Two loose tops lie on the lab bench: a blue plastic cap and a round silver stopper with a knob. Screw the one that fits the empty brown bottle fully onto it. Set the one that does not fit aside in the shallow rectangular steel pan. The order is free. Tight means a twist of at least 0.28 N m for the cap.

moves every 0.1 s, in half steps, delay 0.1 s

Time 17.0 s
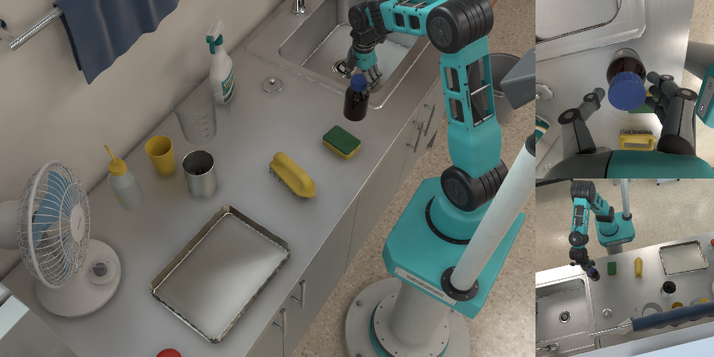C554 R559776532500600500573500432059t500465621i519535623m500539623r481535623

R500500500500496500500
R500500500500476500500m500497500
R500500500500452500500m500497500
R499498499500424500500
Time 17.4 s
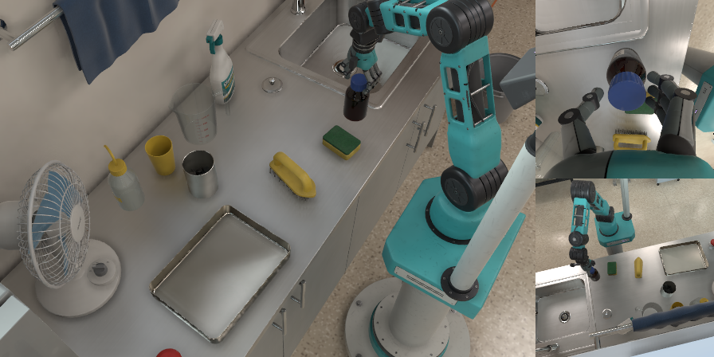C554 R559776532500600500581500441058t500464622i519535623m500537623r481535623

R500498497500402500500
R500498497500394500500
R501500499500392500500
R501500499500390500500
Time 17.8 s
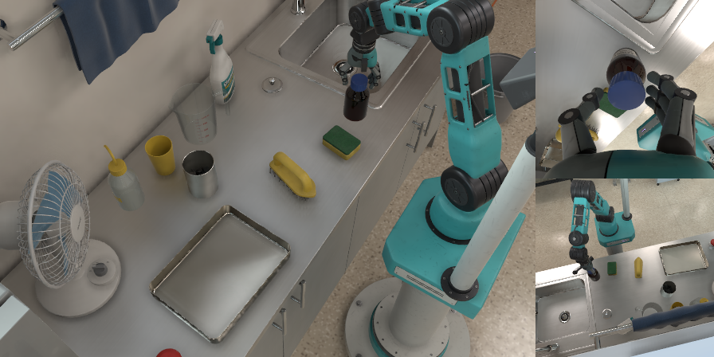C554 R559775532500600500600500510056t500464622i519535623m500535623r481535623

R501498499500390500500
R501498499500390500500
R501498499501390499500
R501498499501390499500
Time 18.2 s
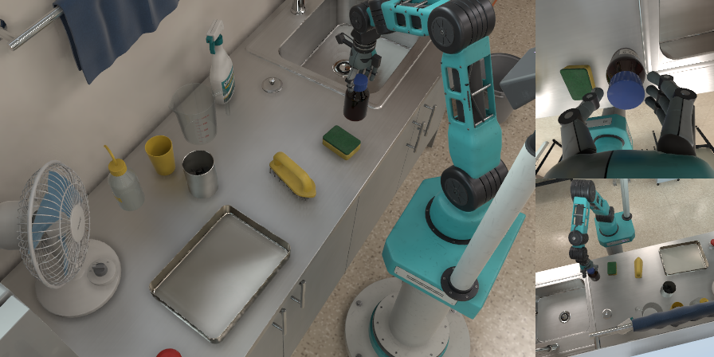C554 R559775532500600500560500580056t500464622i519535623m500535623r481535623

R501498499500394500500
R501500501500414500500
R501500501500438500500t500502500i500498500m500498500r500498500
R500500500500466500500t500505500i500495500m500495500r500495500
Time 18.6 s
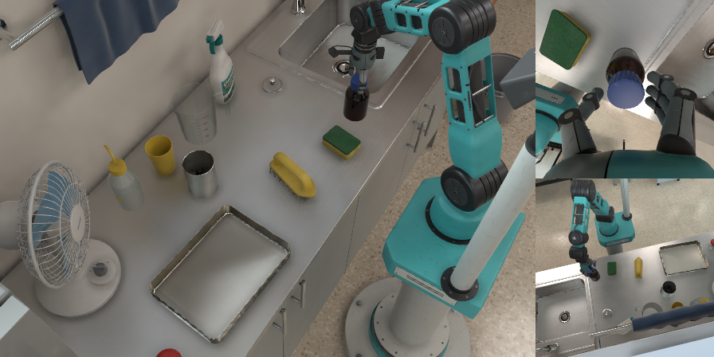C554 R560775531500600500500500600056t500464622i519535623m500535623r481535623

Rt500508500i500492500m500491500r500492500
Rt500511500i500490500m500489500r500489500
Rt500512500i500488500m500488500r500488500
Rt500503500i500488500m500502500r500488500
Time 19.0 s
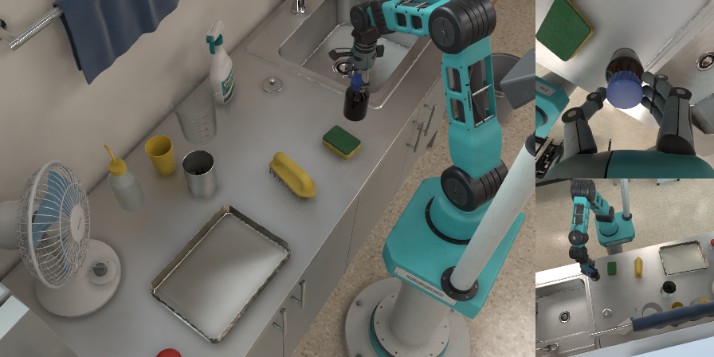C554 R560775531500600500485500599043t500471622i519526624m500529623r481526623

Rt500506498i500498499m500496499r500498499
Rt500519493i500494497m500487497r500494497
Rt500532486i500488495m500480495r500488495
Rt500534484i500485495m500478494r500484495
